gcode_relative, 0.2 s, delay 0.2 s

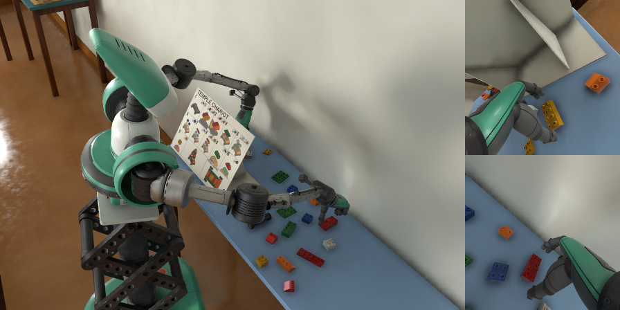R 685 -195 56, 0 -1 -100, 92 38 -1, 89, tips 15 -5 124, 23 99 125, 6 99 125, -10 40 66, -21 39 59. L 512 357 45, 17 -10 -98, 82 56 9, 82, tips 15 2 125, 24 -95 126, 6 -95 125, -10 -40 66, -21 -39 60. Base. Camera -26 -1215 1285, 24 74 -63, 96 -28 3

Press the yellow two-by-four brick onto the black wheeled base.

T1 G91 G1 X-0.4 Y0.3 Z0.1 A0.2 B0.2 C-0.2 S89.3
